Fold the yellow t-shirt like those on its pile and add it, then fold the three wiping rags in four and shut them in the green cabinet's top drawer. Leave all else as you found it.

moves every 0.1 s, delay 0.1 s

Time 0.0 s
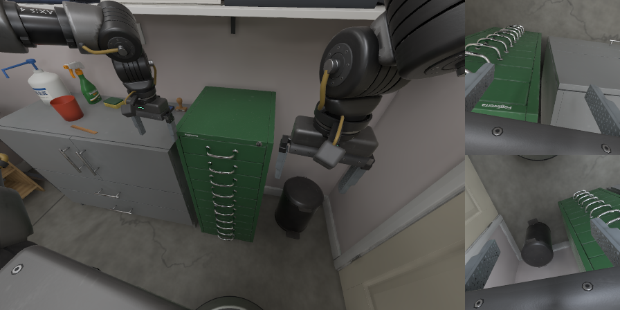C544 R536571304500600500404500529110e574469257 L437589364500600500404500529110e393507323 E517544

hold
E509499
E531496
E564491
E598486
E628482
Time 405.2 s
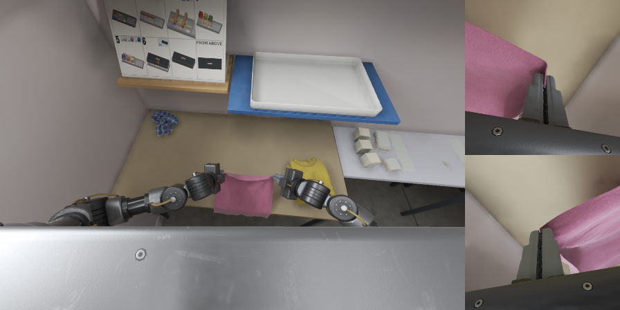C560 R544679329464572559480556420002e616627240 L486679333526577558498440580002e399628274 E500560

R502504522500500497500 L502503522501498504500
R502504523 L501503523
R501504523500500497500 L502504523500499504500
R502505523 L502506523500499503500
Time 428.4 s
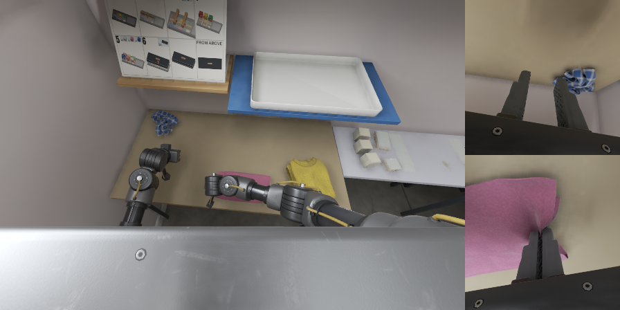C560 R483710329504593538401500511002e547629284 L428679358499577563400493507030e420641246 E500560

R505489500501499505500
R505490500501499504500
R504491499501500504500
R503494500
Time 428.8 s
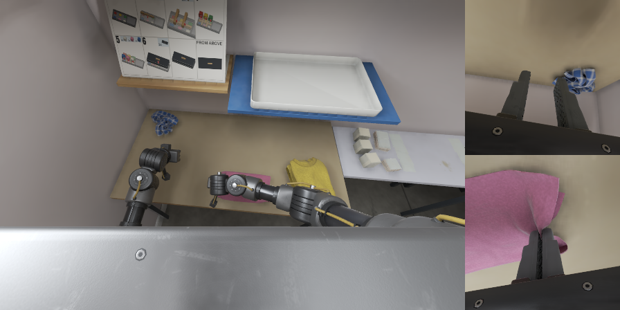C560 R485706329497592538401493510002e556631283 L428679358500577563400493507030e420641246 E500560

R501496500
R501499500
hold
hold
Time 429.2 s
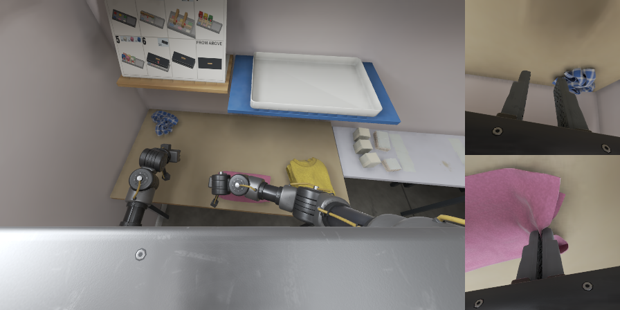C560 R486705329497592539401492510002e557631283 L428679358500577563400493507030e420641246 E500560

hold
R505496499500500502500
R509492499500499504500
R513489499500499504500
R513488498500499504500
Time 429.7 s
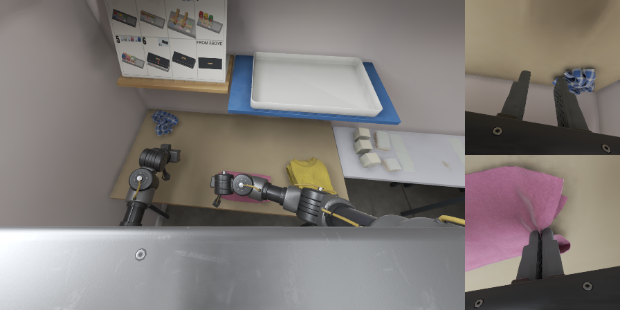C560 R488703329494592539401489510002e560631282 L428679358500577563400493507030e420641246 E500560

R512488499501499504500
R512489498501499504500e522500497
R512489498501499504500e522500497
R513489498500499505500e521501495
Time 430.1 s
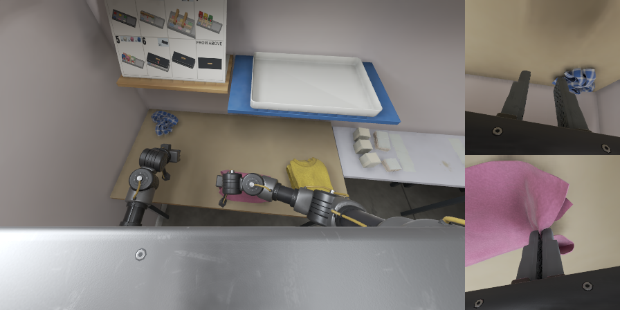C560 R492699328489591539402484508002e568632281 L428679358500577563400493507030e420641246 E500560

R513489499500499505500
R513489499500499504500
R514490498500499505500
R516493498501499505500
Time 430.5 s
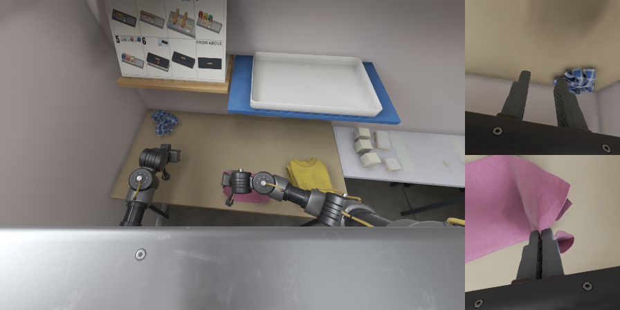C560 R498694327482590539403478507002e578633277 L428679358499577563400493507030e420641246 E500560

R518494498501499505500
R518494498501499505500
R519494497500499506500
R519494498501499506500
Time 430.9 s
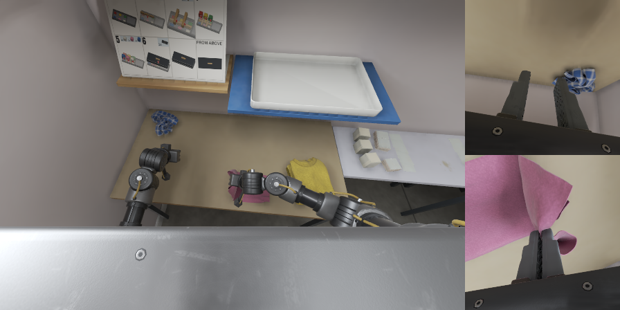C560 R504692327477589540404472506002e585632275 L428679358500577563400493507030e420641246 E500560

R519494498501499506500
R518495498501499505500e524493494
R518500497500500505500e523493494
R518504498500500504500
